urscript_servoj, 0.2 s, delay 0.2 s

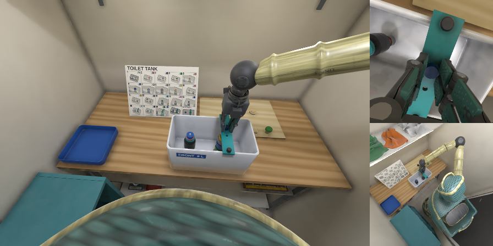R joints 127 31 55 125 111 61 68, 565 -44 219, -1 2 -100, 18 -98 -3, 22. Torso joints 676. Base. Camera 125 20 702, 63 17 -75, 26 -97 0
servoj([2.2148, 0.5428, 0.9534, 2.1813, 1.9337, 1.0634, 1.1916])
rq_move(206)
set_torso([0.676])
set_base([0.000, 0.000, 0.0000])

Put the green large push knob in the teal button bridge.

servoj([2.2207, 0.5477, 0.9549, 2.1786, 1.9414, 1.0690, 1.1915])
rq_move(176)
set_base([0.000, 0.000, -0.0002])
